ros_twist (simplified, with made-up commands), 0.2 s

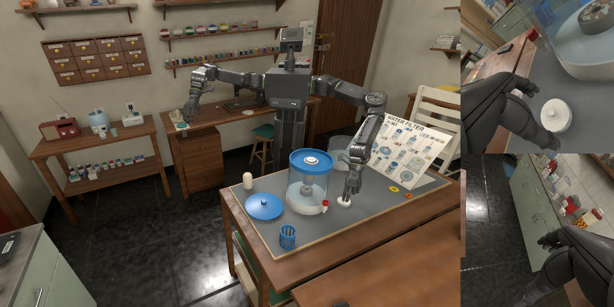R 611 -355 1133, 1 0 -100, 100 0 1, 81, tips 13 -10 103, 18 89 104, 3 90 105, -11 90 102, -24 88 86. L 582 394 825, 0 -1 -100, -99 11 0, 75, tips 12 4 105, 20 -83 106, 6 -83 105, -8 -34 55, -18 -33 50. Base. Camera 1527 265 1570, -77 -37 -52, -39 92 -7

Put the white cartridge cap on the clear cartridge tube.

right_twist: {linear: {x: 0.000, y: 0.000, z: 0.000}, angular: {x: 0.00, y: 0.00, z: 0.00}}
right_gripper: {position: 0.081}
right_thumb: {thumb_x: 0.000, thumb_y: 0.000, thumb_z: 0.000}
right_index: {index_x: 0.000, index_y: 0.000, index_z: 0.000}
right_middle: {middle_x: 0.000, middle_y: 0.000, middle_z: 0.000}
right_ring: {ring_x: 0.000, ring_y: 0.000, ring_z: 0.000}
right_little: {little_x: 0.000, little_y: 0.000, little_z: 0.000}
left_twist: {linear: {x: 0.000, y: 0.000, z: 0.000}, angular: {x: 0.00, y: 0.00, z: 0.00}}
left_gripper: {position: 0.075}
left_thumb: {thumb_x: 0.000, thumb_y: 0.000, thumb_z: 0.000}
left_index: {index_x: 0.000, index_y: 0.000, index_z: 0.000}
left_middle: {middle_x: 0.000, middle_y: 0.000, middle_z: 0.000}
left_ring: {ring_x: 0.000, ring_y: 0.000, ring_z: 0.000}
left_little: {little_x: 0.000, little_y: 0.000, little_z: 0.000}
cmd_vel: {linear: {x: 0.000, y: 0.000}, angular: {z: 0.00}}
